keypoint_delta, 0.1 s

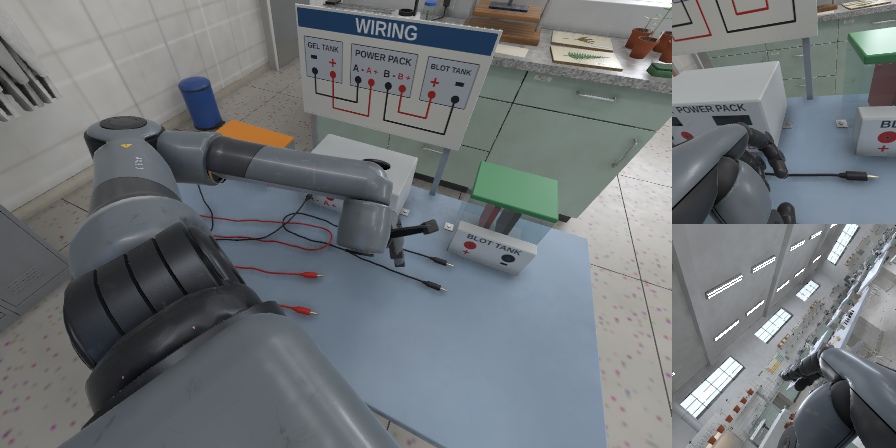R 375 -2 191, 8 -12 99, 99 -12 -10, 96, tips 17 -13 122, 29 106 123, 6 107 125, -18 107 121. L 133 493 359, 41 91 -7, 2 -8 -100, 13, tips 17 -26 107, 26 -67 109, 6 -44 75, -13 -40 67. Base. Head 49 49. Camera 567, 0 75 66, 100 0 0

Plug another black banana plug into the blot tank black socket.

R500500500 L524514487489500484500500492t500500500i500500500m500500500r500500500 B500500500 E499500
